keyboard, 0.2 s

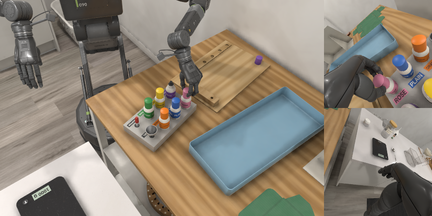R -447 765 800, 0 100 0, 22 0 -98, 96, tips 15 -12 123, 21 106 124, 4 106 125, -13 107 122, -28 104 102. L 112 939 877, -3 100 -2, -57 0 82, 25, tips 16 -25 124, 24 -65 126, 6 -65 125, -10 -43 56, -22 -41 51. Base. Camera 1081, 0 77 64, 100 0 0

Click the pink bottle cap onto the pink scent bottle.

R> a1 r1 w1 L> a1 f11 w1 x17 thumb 3 -17 -12 index -1 9 -4 middle 0 9 -5 little 0 0 1
